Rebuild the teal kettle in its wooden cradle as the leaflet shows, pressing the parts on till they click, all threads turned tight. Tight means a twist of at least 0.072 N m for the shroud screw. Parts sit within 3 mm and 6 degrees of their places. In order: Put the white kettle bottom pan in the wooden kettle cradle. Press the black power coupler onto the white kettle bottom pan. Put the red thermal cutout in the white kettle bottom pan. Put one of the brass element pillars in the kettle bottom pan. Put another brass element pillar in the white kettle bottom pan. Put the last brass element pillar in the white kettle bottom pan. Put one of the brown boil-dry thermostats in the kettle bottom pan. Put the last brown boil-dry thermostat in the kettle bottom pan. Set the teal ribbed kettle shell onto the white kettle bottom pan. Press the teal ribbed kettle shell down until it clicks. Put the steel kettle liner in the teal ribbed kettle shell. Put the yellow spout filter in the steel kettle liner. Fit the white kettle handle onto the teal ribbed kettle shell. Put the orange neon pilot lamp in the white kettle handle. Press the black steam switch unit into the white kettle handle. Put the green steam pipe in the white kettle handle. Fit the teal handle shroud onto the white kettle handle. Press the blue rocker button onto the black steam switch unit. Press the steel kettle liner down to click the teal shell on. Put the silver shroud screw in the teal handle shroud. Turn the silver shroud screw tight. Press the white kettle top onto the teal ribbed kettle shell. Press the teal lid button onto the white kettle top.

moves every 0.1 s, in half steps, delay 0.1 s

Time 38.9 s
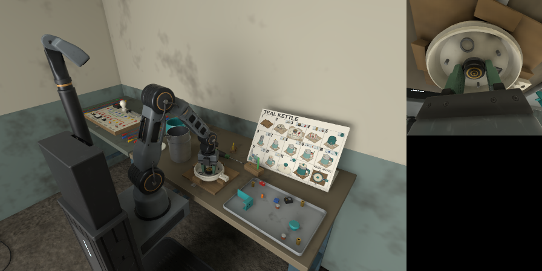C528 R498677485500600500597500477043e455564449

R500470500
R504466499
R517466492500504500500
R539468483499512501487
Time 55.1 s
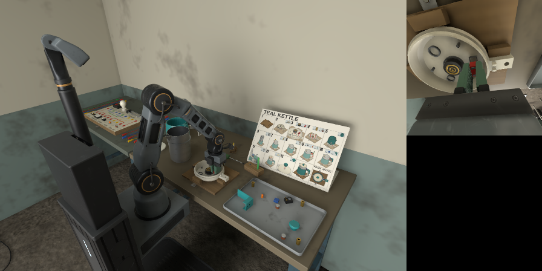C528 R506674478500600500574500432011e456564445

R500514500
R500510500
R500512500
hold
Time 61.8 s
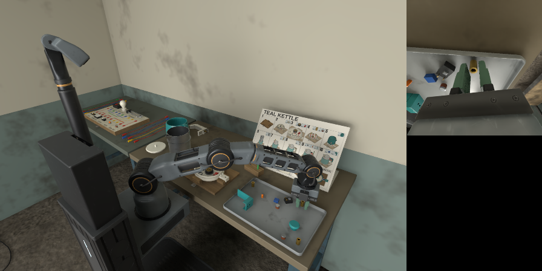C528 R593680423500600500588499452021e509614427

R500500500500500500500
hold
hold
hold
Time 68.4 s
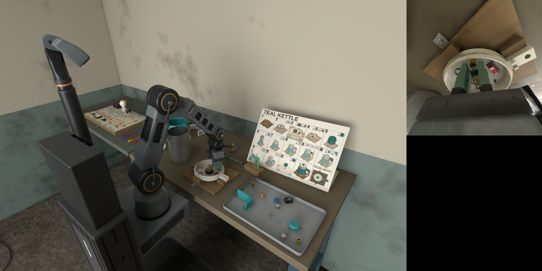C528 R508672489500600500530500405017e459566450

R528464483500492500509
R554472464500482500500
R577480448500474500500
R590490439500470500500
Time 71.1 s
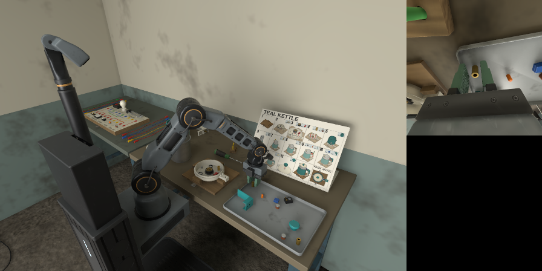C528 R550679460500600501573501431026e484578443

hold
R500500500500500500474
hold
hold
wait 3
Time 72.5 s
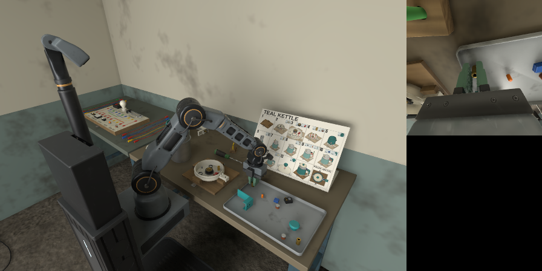C528 R550678460500600501573501431012e484578443

R469466507500492500500
R436462516500482500500
R408460525500474500500
R393466528499470501500
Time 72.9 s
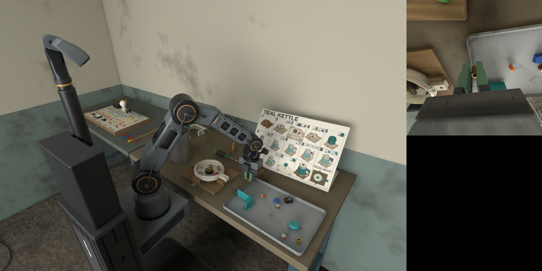C528 R543671462500600501578500437012e476572443

R388474529499468501500
R386482529499468501500
R386488529500468500500
R386496529501468501500
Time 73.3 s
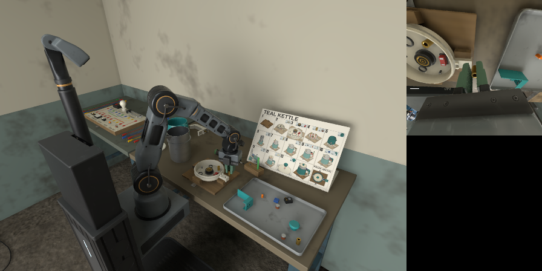C528 R520665468500600500590499456012e458564441

R390504528500470503500
R416514521500476503500
R447522513501484501500
R476518506
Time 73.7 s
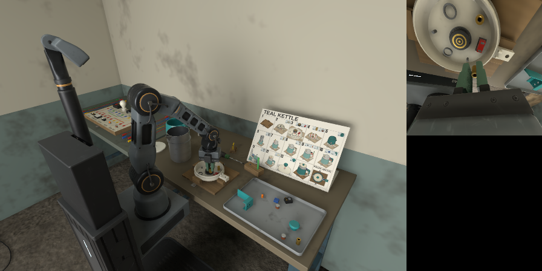C528 R497666474500600500597500477012e445560438

R491506502500498500500
hold
hold
hold
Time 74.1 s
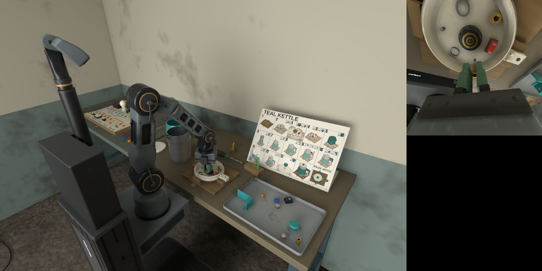C528 R495668475500600500598500479012e445560438

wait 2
R501518501
R501534504
R500532503
R500518500
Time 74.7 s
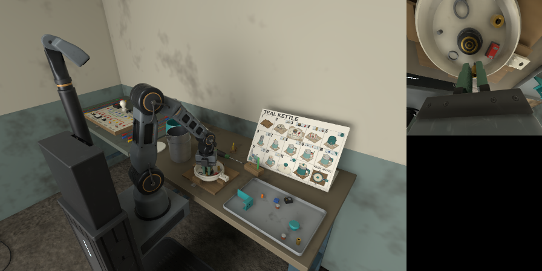C528 R495672475500600500598500479012e447561440

R500512500
R500514500
R500512500
R501510501
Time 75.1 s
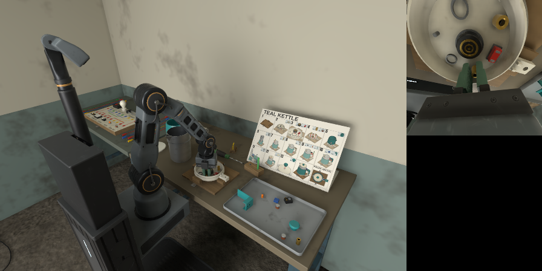C528 R495675475500600500598500479012e450562442

R501506501
hold
hold
R501500501
hold
hold
hold
R500500500
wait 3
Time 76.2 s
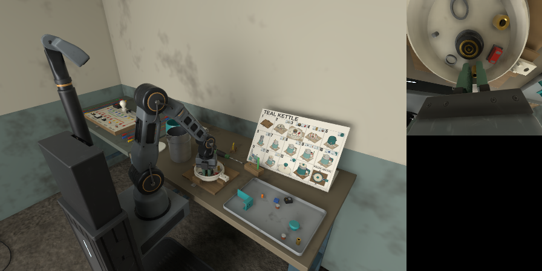C528 R495676475500600500598500479012e450562442

R500500500500500500510
R500500500500500500506
hold
hold
hold
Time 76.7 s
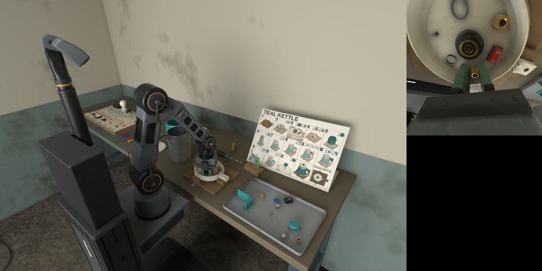C528 R495676475500600500598500479022e450562442

hold
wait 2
R501492501
R501484501
R500474500
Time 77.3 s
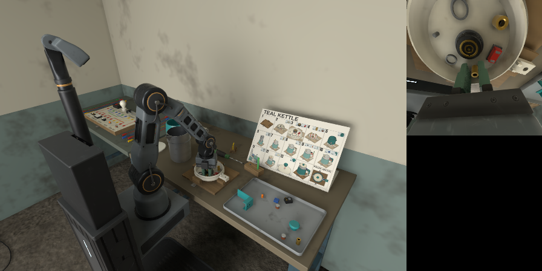C528 R495674475500600500598500479018e449562441

R502468496500502500500
R513468485500510500500
R530472467500522500508
R555478439500542500500
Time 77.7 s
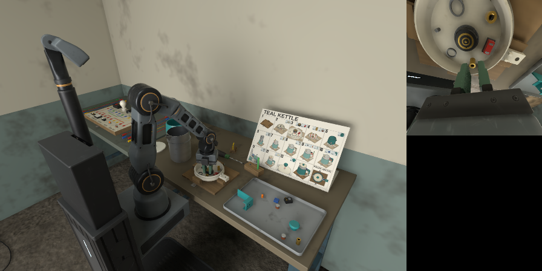C528 R497668473500600500597500474018e446561439

R576484414499556501500
R586490402499564501500
R589494399500566500500
R588496397499566499500
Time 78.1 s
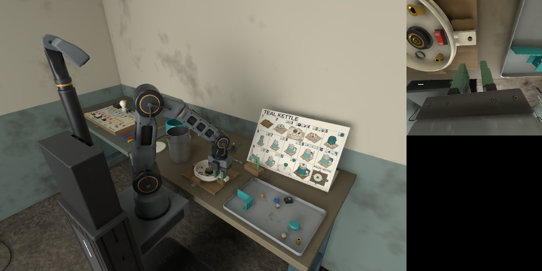C528 R513665455499600501578501437026e449561436

R586498399497566500500
R589500399497566500500
R589502399499566499500
R589504399499566499500
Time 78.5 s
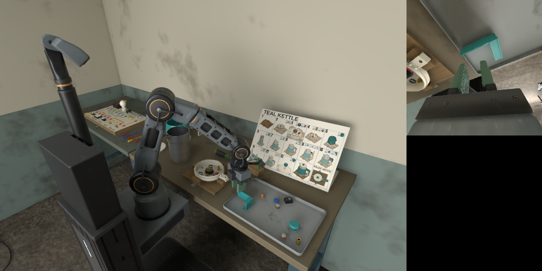C528 R531665433499600500540500408026e461564432

R588506397500566500500
R589508399500566500500
R588510400499566499500
R588512400497566500500
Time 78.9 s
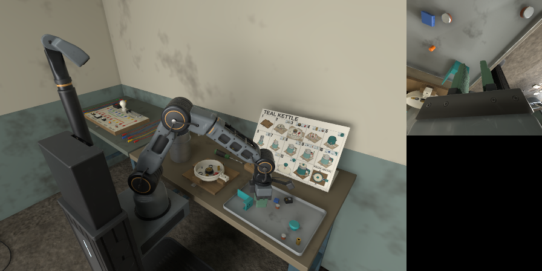C528 R549666412500600501493501400026e475571425

R588514400499566501500
R588518400500566500500
R584524406499562499500
R565528426499548499500
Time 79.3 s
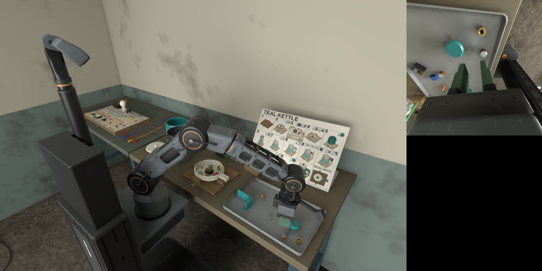C528 R566668390499600501448500415026e490585415

R543528452499532499500
R522518477499516499500
hold
hold
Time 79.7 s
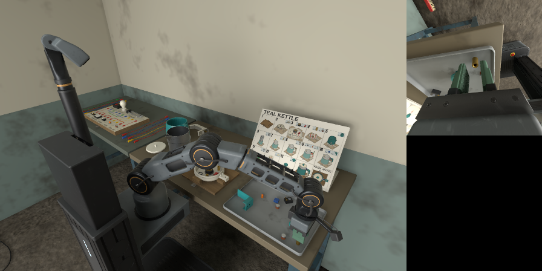C528 R574673381499600500432500427026e498597409

hold
hold
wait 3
R494500503500486500500
R488500505500472500500
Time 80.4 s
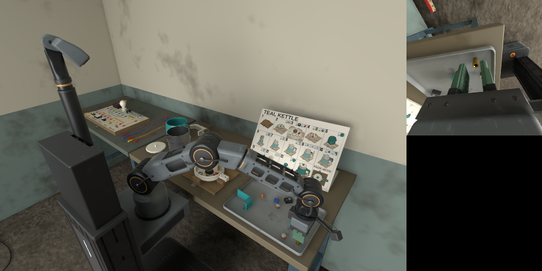C528 R574673381500600500432500427026e498597409

R486498505500466500500
R487500504500466500500
R491500502500478500500
hold
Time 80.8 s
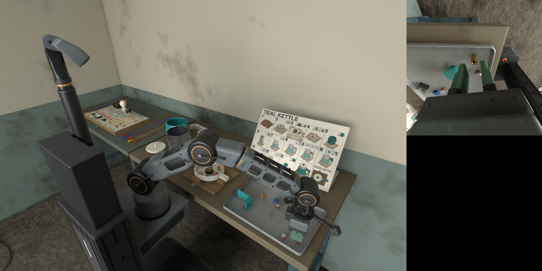C528 R572673382500600500450500413026e497595409

hold
hold
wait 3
R500516500
R500530500501500499500
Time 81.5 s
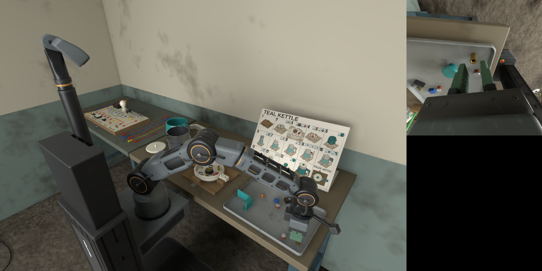C528 R571673382500600500453500412026e496594409

R500536500
R499528499
R500516500
R500506500
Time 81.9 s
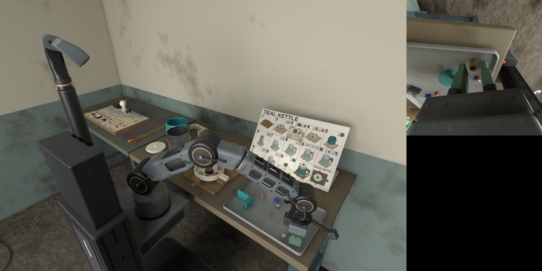C528 R571679382500600501453501412026e498596409

hold
R500500500500500500474
hold
hold
hold
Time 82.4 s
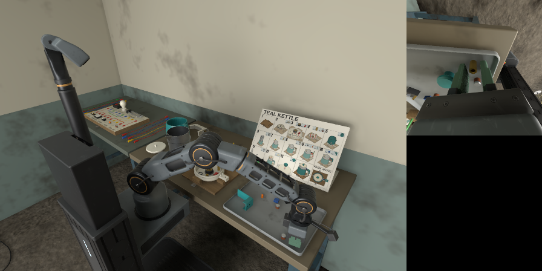C528 R571680382500600501453501412026e498597409

hold
hold
hold
hold
R500490500
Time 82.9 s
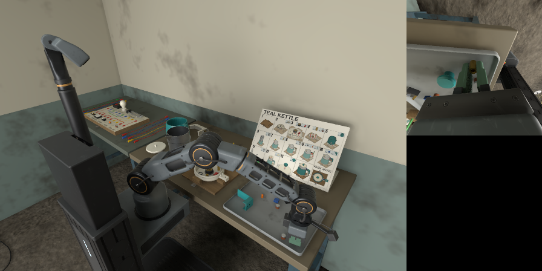C528 R571680382500600501453501412013e498597409

R499478501
R493466510500492500500
R482460522500482500500
R463454551500462500500
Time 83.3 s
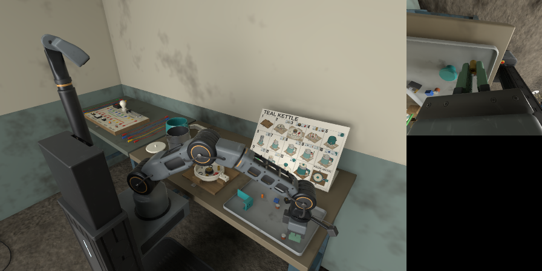C528 R570675383500600501456501410013e497594409

R442454578500442500500
R430462592499432501500
R427472595499428501500
R427482598500426500500
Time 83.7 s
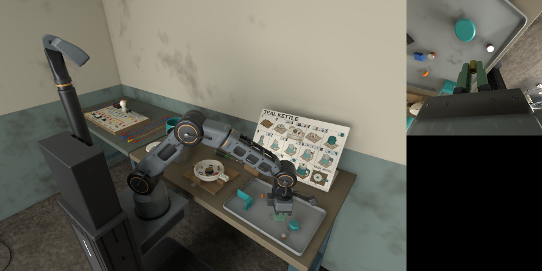C528 R558667400500600500497500400013e486580417

R424484600500424500500
R425488599501426501500
R425492599501426501500
R425494599501424501500
